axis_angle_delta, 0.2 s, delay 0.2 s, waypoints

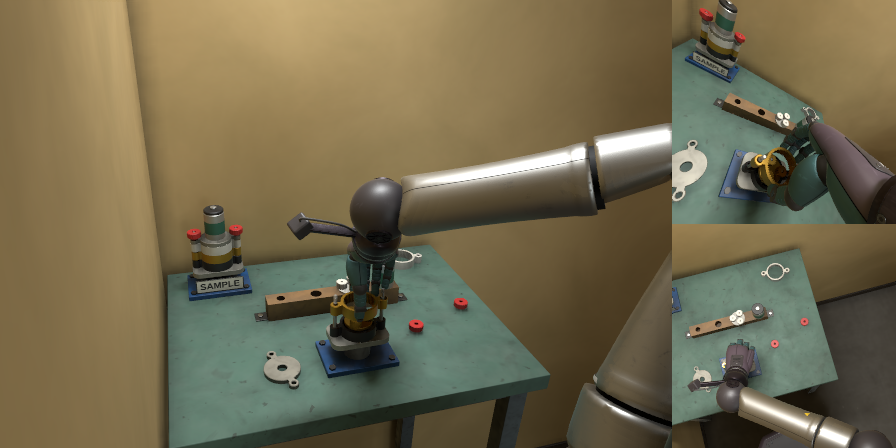R 483 40 110, 0 0 -100, 89 -46 0, 52, tips 15 14 124, 21 82 125, 4 81 125, -12 74 122, -28 76 109. Base. Camera -135 406 585, 80 -42 -43, -45 -89 2

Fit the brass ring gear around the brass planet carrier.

position: 0.0 0.0 -1.1; rotation: 0.05 -0.18 0.98 0.6; gripper: 3.7; thumb: 0.2 1.8 -0.2; index: 0.0 -1.0 -0.1; middle: 0.0 -0.7 -0.1; ring: 0.0 0.0 0.0; little: 0.0 0.0 0.0
base: 0.0 -0.1 0.0
